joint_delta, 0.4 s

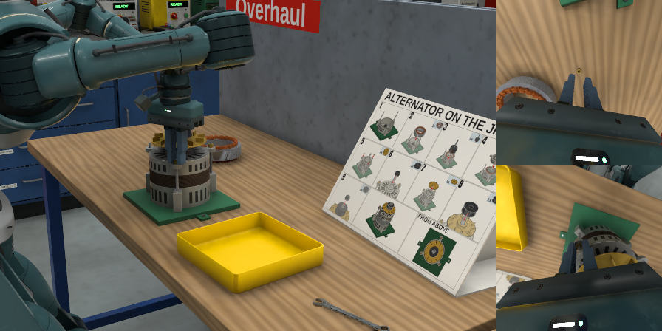R joints 101 25 -106 116 -86 76 55, 357 -49 132, 0 0 -100, -57 82 0, 13. L joints 102 45 -124 98 -84 64 118, 469 245 61, 0 0 -100, -93 36 0, 18. Torso joints 406. Base. Camera -105 -1289 547, 43 85 -31, 89 -45 1

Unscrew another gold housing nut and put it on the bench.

R500500500500500500500487 L500500500500500500500496 B500500500
